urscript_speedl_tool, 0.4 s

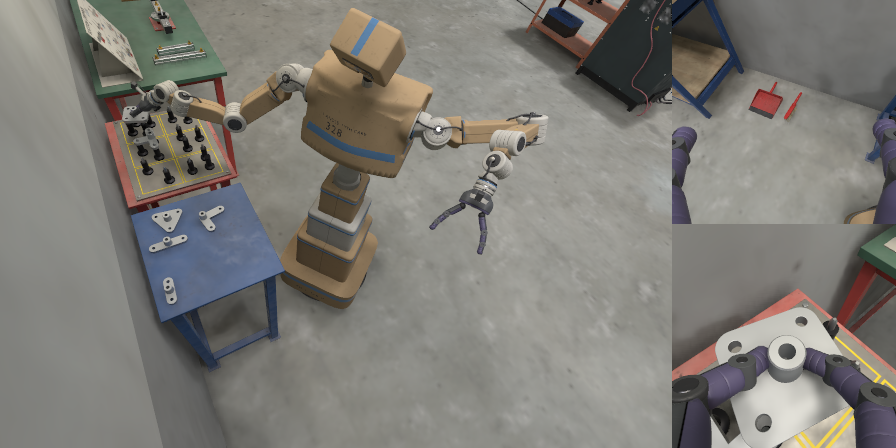R -717 1011 1194, -76 62 19, 24 0 97, 18, tips 0 -16 145, 0 18 146. L 458 802 535, -39 63 -68, -83 7 55, 126, tips 0 75 146, 0 -74 147. Base. Camera 1171, 10 82 56, 99 -12 0

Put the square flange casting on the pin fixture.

speedl(in_tool([0.004, 0.091, 0.125, -0.26, -0.01, 0.21]), a=5) # right
rq_move(250) # right
set_thumb([0.000, 0.000, 0.000]) # right
set_index([0.000, 0.000, 0.000]) # right
speedl(in_tool([0.000, 0.001, 0.000, 0.00, 0.00, 0.00]), a=5) # left
rq_move(0) # left
set_thumb([0.000, 0.000, 0.000]) # left
set_index([0.000, 0.000, 0.000]) # left
set_base([0.000, 0.000, 0.000])
